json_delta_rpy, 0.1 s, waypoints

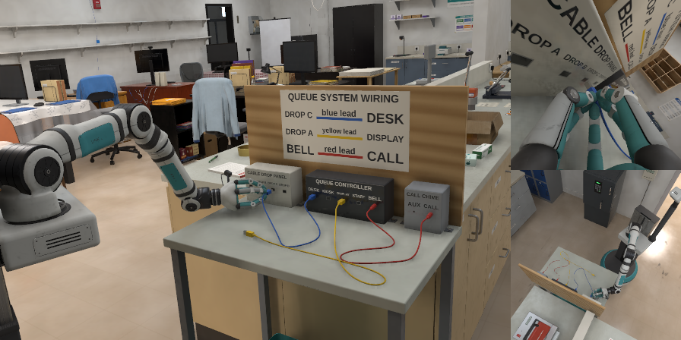R 803 163 921, 86 -50 -1, -50 -86 -5, 7, tips 0 -11 145, 12 -5 146, 9 8 146, -9 8 145, -12 -4 146. Base. Camera -87 -1171 1467, 52 81 -28, 82 -56 -7

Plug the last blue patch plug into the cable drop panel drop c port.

{"arm": {"position": {"x": 6.0, "y": 2.8, "z": 0.5}, "rotation": {"roll": 0.0, "pitch": -0.2, "yaw": -0.2}, "grip": 0.00, "thumb": {"thumb_x": 0.0, "thumb_y": 4.5, "thumb_z": -1.7}, "index": {"index_x": -10.9, "index_y": 3.7, "index_z": -6.2}, "middle": {"middle_x": -8.8, "middle_y": -7.2, "middle_z": -5.8}, "ring": {"ring_x": 7.1, "ring_y": -5.4, "ring_z": -4.5}, "little": {"little_x": 11.0, "little_y": 4.5, "little_z": -6.0}}, "base": {"forward": -0.2, "left": 0.5, "turn_left": 0.0}}
